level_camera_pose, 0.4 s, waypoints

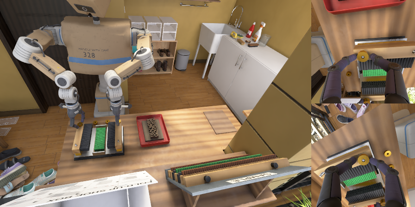R -391 770 619, 0 100 0, 26 0 96, 32, tips 0 -25 146, 0 24 146. L -170 771 658, 0 100 0, 14 0 -99, 33, tips 0 25 146, 0 -24 147. Base. Camera 1689, 6 68 73, 100 -8 0
R402693405500600500526500596032t500500500i500500500 L458693414500600500514500401033t500500500i500500500 B500500500

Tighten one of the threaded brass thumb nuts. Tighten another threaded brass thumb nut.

R402693405500600500436500577031i500499500 L458693414500600500590500457032t500499500 B500501500
